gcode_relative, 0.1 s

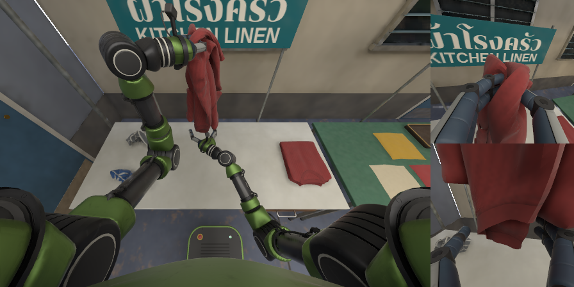R 623 72 1163, 96 26 -8, 26 -97 0, 110, tips 0 -64 145, 12 63 147, -12 63 147. L 620 68 1580, 95 -25 -21, -25 -97 0, 2, tips 0 15 146, 12 -4 147, -12 -5 147. Base. Head 0 55. Camera 107 0 1768, 57 0 -82, 0 -100 0

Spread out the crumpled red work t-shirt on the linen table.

T1 G91 G1 X1.2 Y0.6 Z-0.5 A0.0 B0.0 C0.0 S110.5
T2 G91 G1 X0.0 Y0.0 Z0.0 A0.0 B0.0 C0.0 S0.0
